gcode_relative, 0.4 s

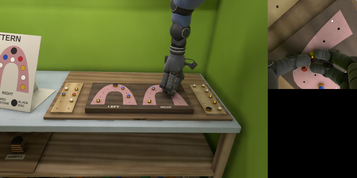R 829 -295 46, 1 0 -100, -96 27 -1, 3, tips 0 -16 159, 15 14 161, -15 6 158. Base. Camera 10 -442 484, 82 33 -47, 39 -92 4

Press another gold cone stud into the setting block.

G91 G1 X0.0 Y0.0 Z-5.1 A0.0 B0.0 C0.0 S0.0
M100 (thumb) 0.0 2.1 -1.8
M100 (index) 0.0 -3.0 -2.2
M100 (middle) 0.0 -1.3 -1.2
